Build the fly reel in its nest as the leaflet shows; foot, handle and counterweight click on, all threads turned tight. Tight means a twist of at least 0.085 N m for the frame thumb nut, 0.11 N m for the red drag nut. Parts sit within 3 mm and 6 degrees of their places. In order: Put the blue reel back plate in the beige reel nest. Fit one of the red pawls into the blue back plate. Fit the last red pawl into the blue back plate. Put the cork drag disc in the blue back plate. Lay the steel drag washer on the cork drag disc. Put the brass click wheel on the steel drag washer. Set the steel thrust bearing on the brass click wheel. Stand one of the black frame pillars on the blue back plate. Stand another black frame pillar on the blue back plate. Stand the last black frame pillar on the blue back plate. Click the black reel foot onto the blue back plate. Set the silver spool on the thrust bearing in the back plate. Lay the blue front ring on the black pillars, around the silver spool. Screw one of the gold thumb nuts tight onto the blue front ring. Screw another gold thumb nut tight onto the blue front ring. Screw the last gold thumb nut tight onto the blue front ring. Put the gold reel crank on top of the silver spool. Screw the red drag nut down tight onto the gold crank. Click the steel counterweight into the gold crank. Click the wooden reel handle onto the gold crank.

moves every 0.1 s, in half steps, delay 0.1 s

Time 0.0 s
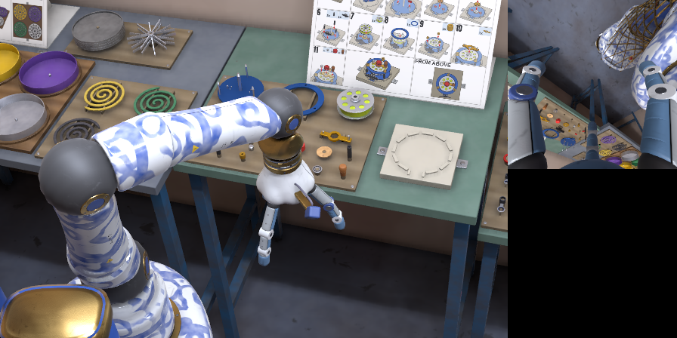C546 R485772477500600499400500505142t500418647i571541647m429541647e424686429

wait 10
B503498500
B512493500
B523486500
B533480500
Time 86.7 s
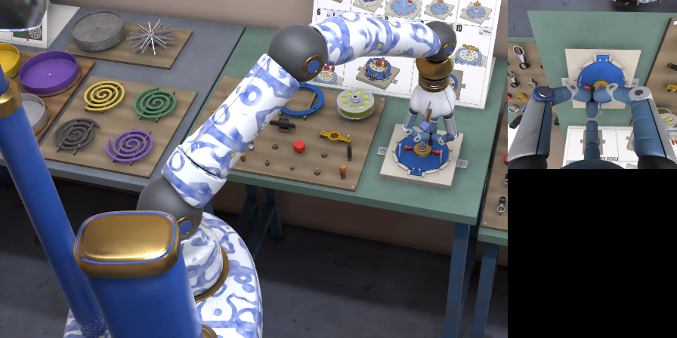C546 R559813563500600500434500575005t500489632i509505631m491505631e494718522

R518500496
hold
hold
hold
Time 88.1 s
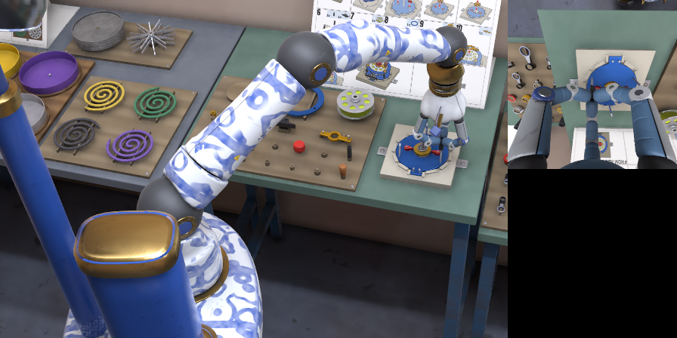C546 R563816562500600500434500575005t500489632i509505631m491505631e497722522

R500512500
R500522500
R500530500
R500534500
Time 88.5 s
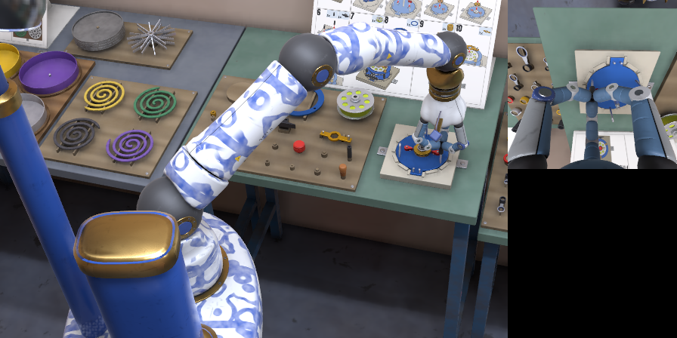C546 R563819561500600500434500575005t500489632i509505631m491505631e498723522

R500532500
R500526500
R500516500m504498498
R500506500500500500500
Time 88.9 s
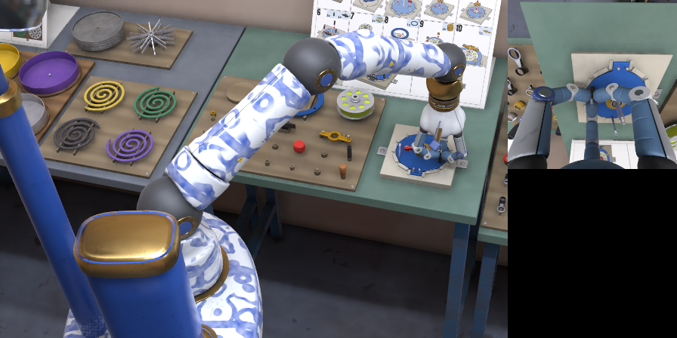C546 R563826561500600500434500575005t500489632i509505631m491505631e499726523

hold
hold
Rt500502499i497498499m502498499
R500500500500502500500t500500501i499500500m501500500
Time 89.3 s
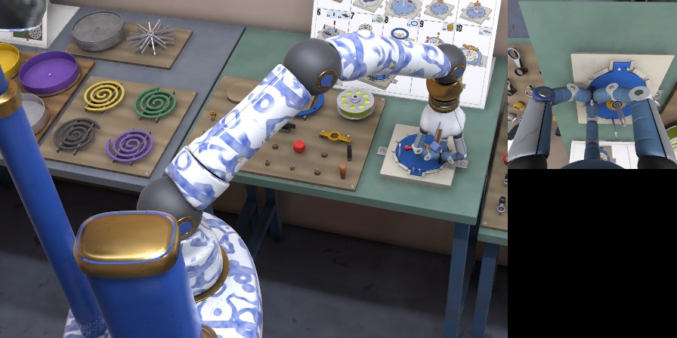C546 R563826561500600500434500575005t500489631i509505631m491505632e500727523

Rt500499500i501500500m499500500
Rt500498500i502501500m498501500
R500502500t500498499i502501499
Rt500497500i503502500m497502500
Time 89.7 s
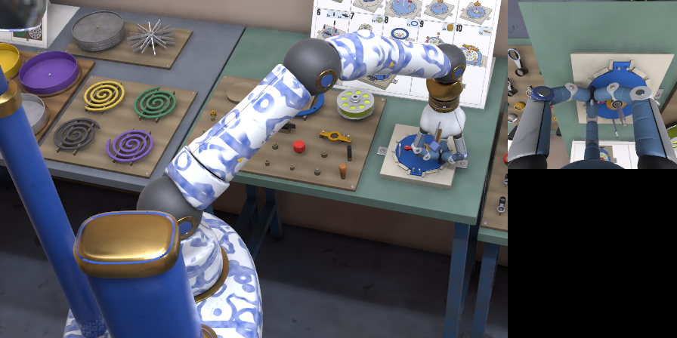C546 R563826561500600500435500576009t500487632i511506632m489506632e500727523

hold
Rt500498500
R500492500t500498500
R500484500i501501501m499501501
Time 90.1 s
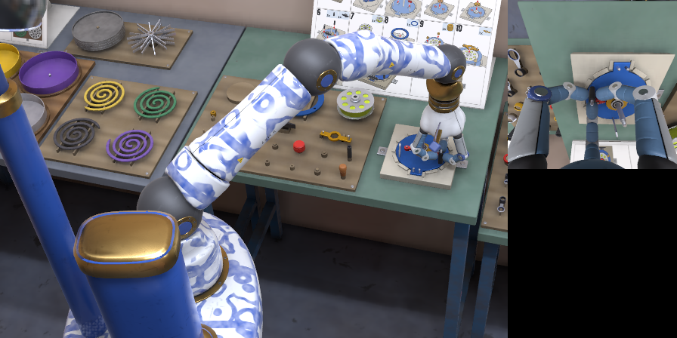C546 R563826561500600500435500576014t500485632i513507632m487507632e500727523

R496468500t500498501i502501501m498502501
R494452501t500498501
R480452504i502501500m498501500
R461462507
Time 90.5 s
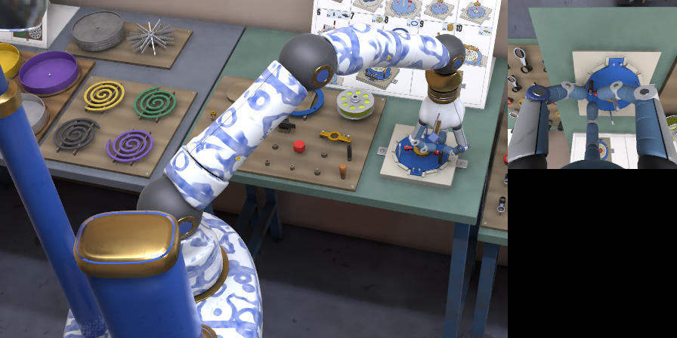C546 R562820562500600500435500576018t500483632i514508633m485509633e498724523

R439480513
R420494517500498502500
R408504520
R400510522
